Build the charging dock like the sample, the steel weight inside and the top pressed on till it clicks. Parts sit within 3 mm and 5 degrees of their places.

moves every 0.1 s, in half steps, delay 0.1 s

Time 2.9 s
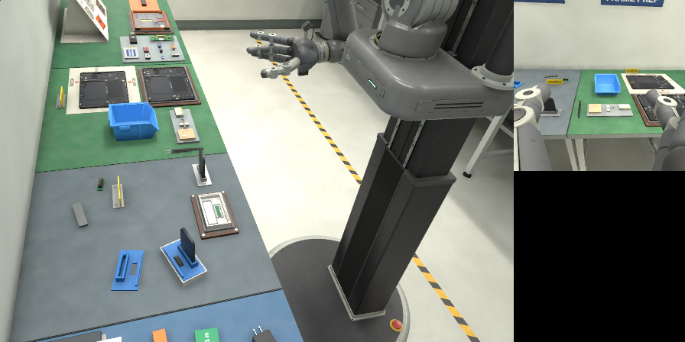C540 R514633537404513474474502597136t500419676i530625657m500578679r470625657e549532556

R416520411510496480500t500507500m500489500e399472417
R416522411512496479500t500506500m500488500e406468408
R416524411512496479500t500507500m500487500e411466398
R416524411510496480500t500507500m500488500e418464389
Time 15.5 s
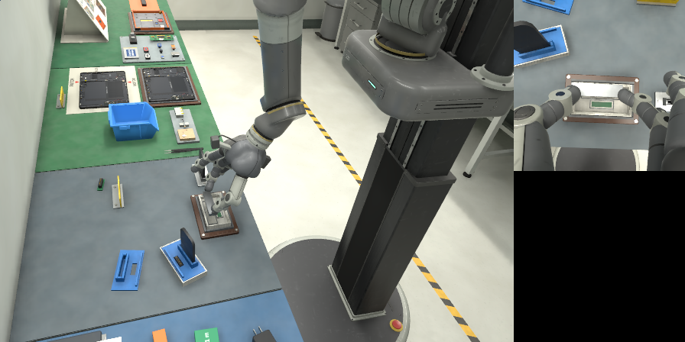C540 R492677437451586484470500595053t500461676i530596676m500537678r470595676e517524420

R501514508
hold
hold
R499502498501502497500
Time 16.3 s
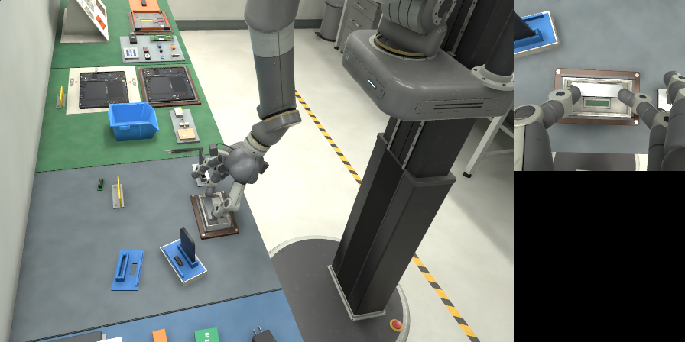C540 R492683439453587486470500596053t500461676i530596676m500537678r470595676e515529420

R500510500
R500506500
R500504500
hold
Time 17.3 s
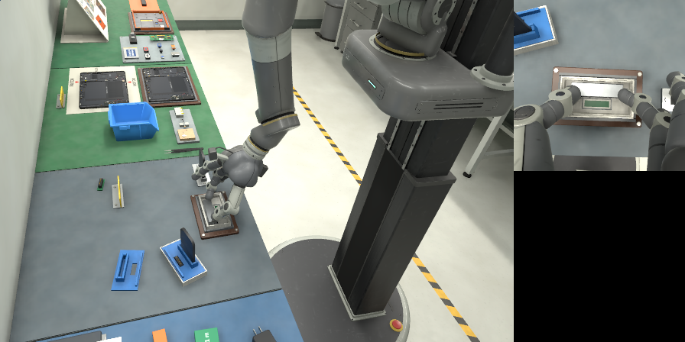C540 R492686439453587486470500596053t500461676i530599675m500537678r470599674e514532420

Rt500494500i500516489m500505500r500514490
Rt500496500i500512491r500511491
Ri500507495r500508493
hold
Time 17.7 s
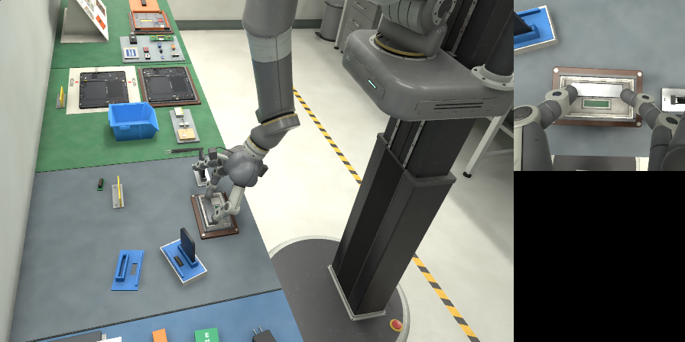C540 R492686439453587486470500596061t500456676i530623659m500541678r470621661e514531420

R500494500
R500482500
R498460501t500508500m500492500e515458505
R494436502499500498500t500502500m500497500e524430513
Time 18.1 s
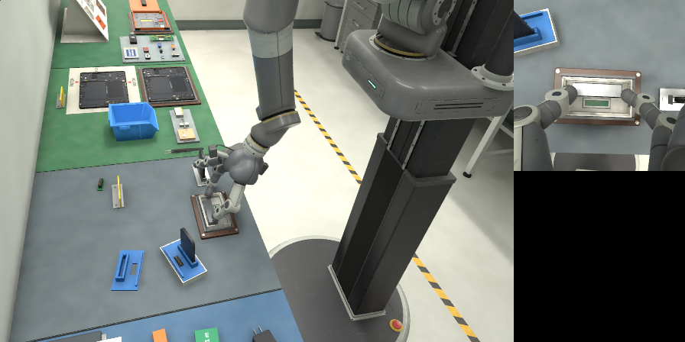C540 R492683439453587486470500596062t500456676i530623658m500541678r470624657e514530420

R485418505501502496500t500507499i500499500m500490498r500497503e538406518
R470408506501504491500t500505500i500502498m500495500r500501500e546388539
R458412508502504487500e542386564
R447432512502504482500t500504501m500497501e524410581
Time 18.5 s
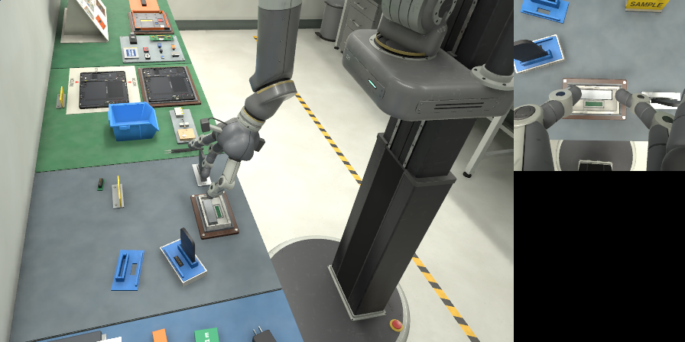C540 R488665440457589487472501596047t500463675i530621661m500533678r470624658e522510425

R438448516503504480500t500504500m500497500
R438458516504504482500t500505499i500502498m500492498r500499500
R442472516503504484500t500501500i500503498m500499500r500501499
R446484515503504484500t500506499i500501499m500492498r500500499
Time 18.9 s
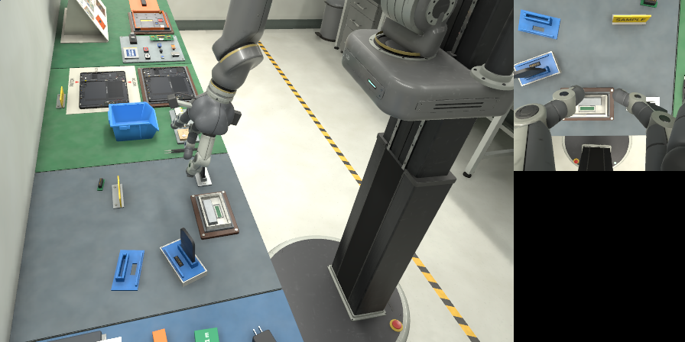C540 R476654443469594490476502597037t500467675i530622660m500528677r470622660e525494444

R445490513504504486500t500501500i500503497m500502501r500503497
R445492513502504487500r500505496
R433496515502504482500r500503497e462532592
R409504524505506477500r500505496e450556581
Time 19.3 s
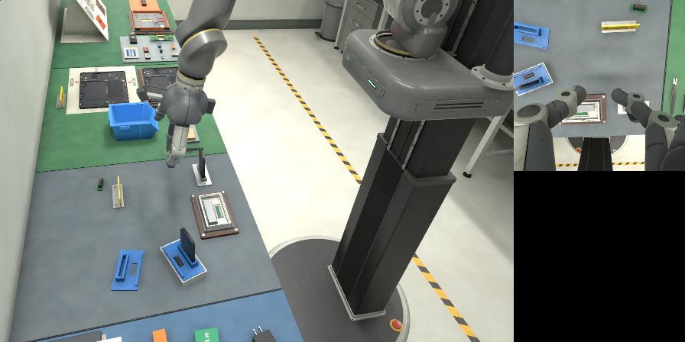C540 R464652446479598494479501598036t500469675i530625657m500528678r470622659e519494465

R394518525505508477500r500502498e441578561
R394530525505508479500
R400538524505506483500
R402548524502504489500
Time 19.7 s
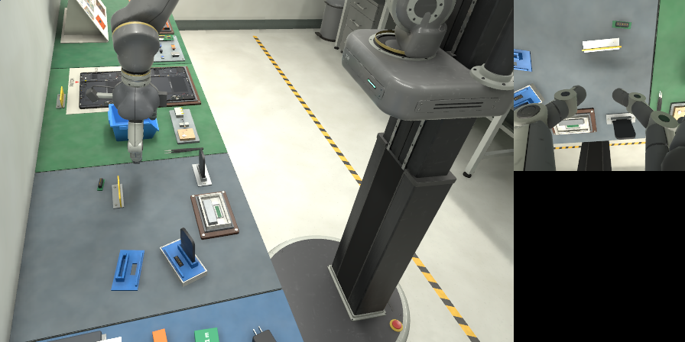C540 R442656452495600499485501599037t500469675i530625657m500529678r470625657e507510478

R405558525502502493500
R411570523
R424576518
R445574513
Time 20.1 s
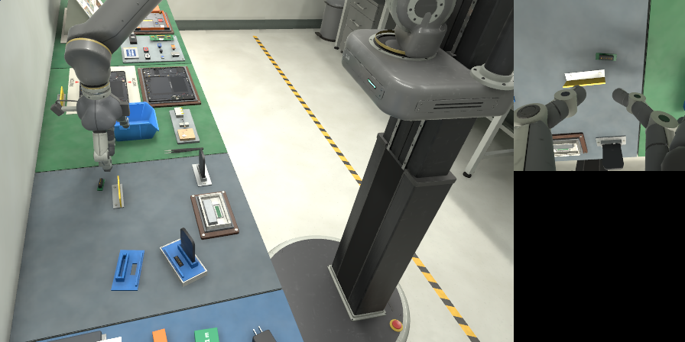C540 R422670457501600499486501599037t500469675i530625657m500529678r470625657e496535478

R465564508
R482546504
R492528501
R497512499
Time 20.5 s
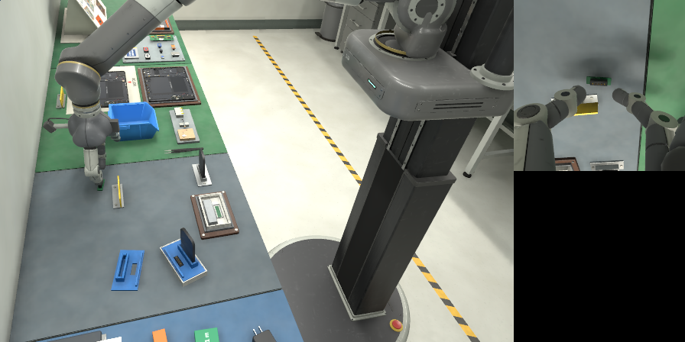C540 R416683458501600500486501599037t500469675i530625657m500529678r470625657e493554476

hold
hold
R497506499500502500500
R497514499
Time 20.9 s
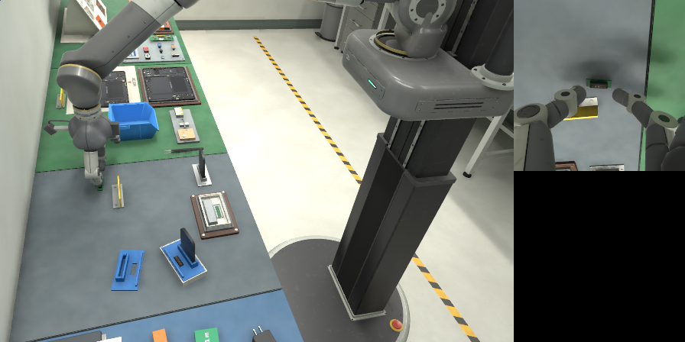C540 R415684458500600500486500599037t500469675i530625657m500529678r470625657e493555475

R499524498500502500500
R500524500
R500520500
R498514501501500502500
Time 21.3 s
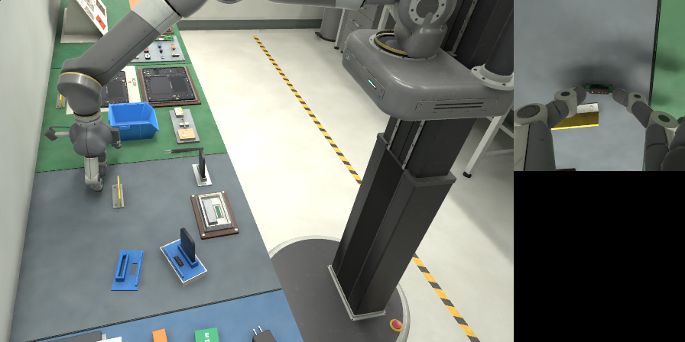C540 R415689458500600500487500599037t500469675i530625657m500529678r470625657e493560474

hold
hold
R502500499
Rt500503500m500496500
R500500500t500504500m500495500
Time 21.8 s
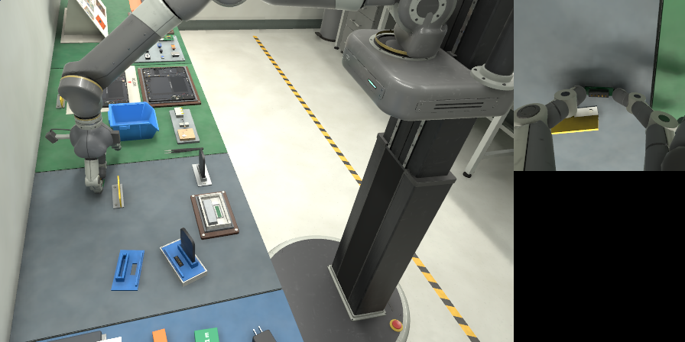C540 R415690458500600500487500599037t500469675i530625657m500529678r470625657e493561474

hold
Rt500504500m500495500
Rt500504500m500495500
Rt500500501i500499501m500499499
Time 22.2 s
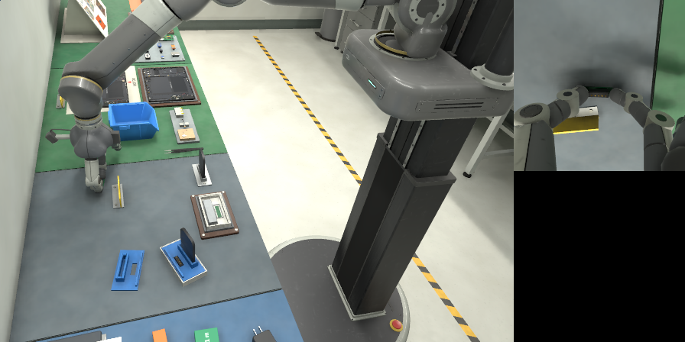C540 R415690458500600500487500599029t500472675i530625657m500525678r470625657e493561474

Rt500501500i500496504m500498499r500496503
Rt500502499i500493506m500496499r500493506
Ri500494505r500493506
Ri500497502r500494505
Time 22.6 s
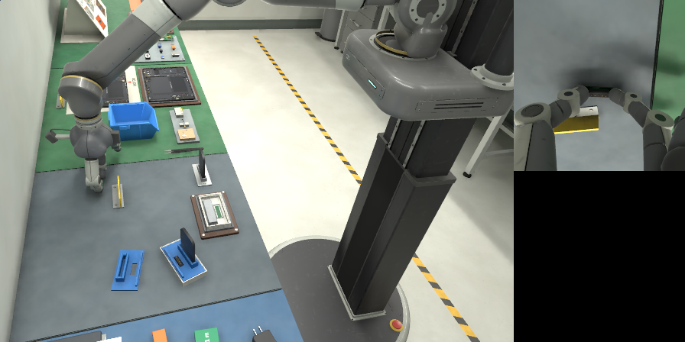C540 R415690458500600500487500599027t500473676i530622660m500524678r470621660e493561474

Ri500497502r500496503
R500498500i500496503r500497502
R502486499e499488509
R504470499
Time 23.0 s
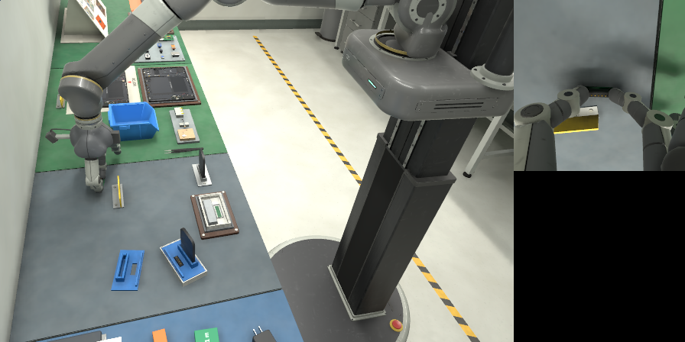C540 R415690458500600500487500599027t500473675i530617663m500523678r470615665e493561474

R518442496500498500500
R540426492
R561422487500496500500
R580430480499494498500
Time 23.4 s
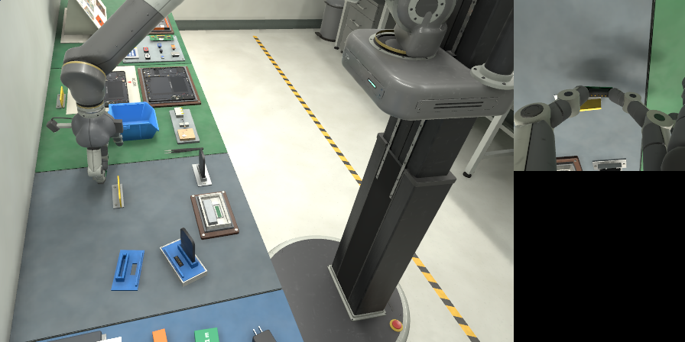C540 R419679457499600500487500599027t500473675i530614665m500523678r470614665e494547476

R593442476499494498500e532394506
R605454474499494498500e534404501
R613464473501494497500e535414492
R615472472501492497500e536424483
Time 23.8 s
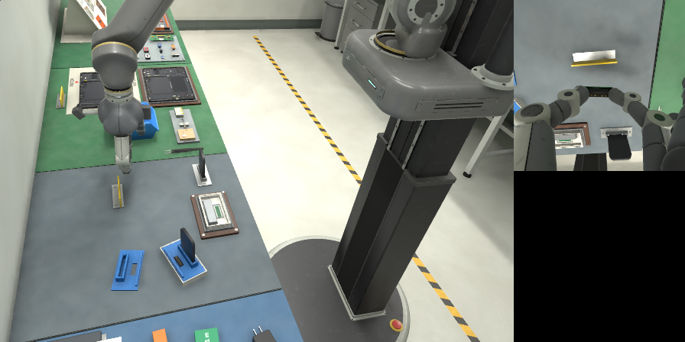C540 R439666452499600500482500598027t500473675i530614665m500523678r470614665e500522477

R617486471499492498500
R617496471499492498500
R617508471499492498500
R613520473501492497500
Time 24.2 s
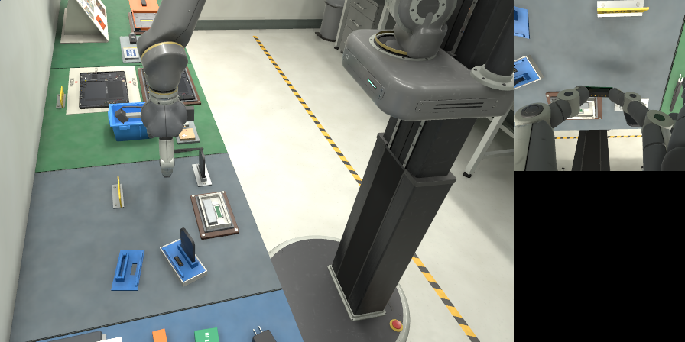C540 R465662446499600500476500597027t500473675i530614665m500523678r470614665e508507472

R607538473501494496500
R597554474499494498500
R572566483
R545568490500498500500
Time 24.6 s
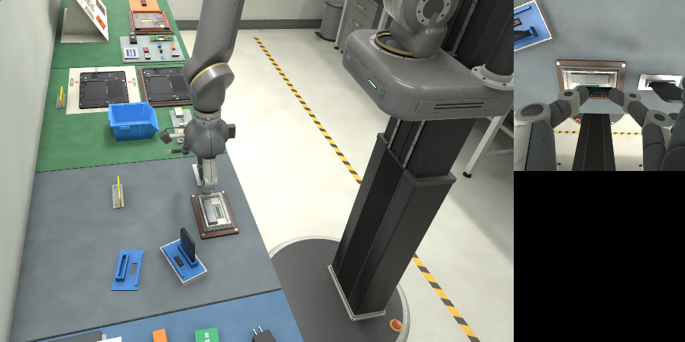C540 R488670441500600500471500596027t500473675i530614665m500523678r470614665e511506458

R521556495
R508536499500498500500
R503518501
hold
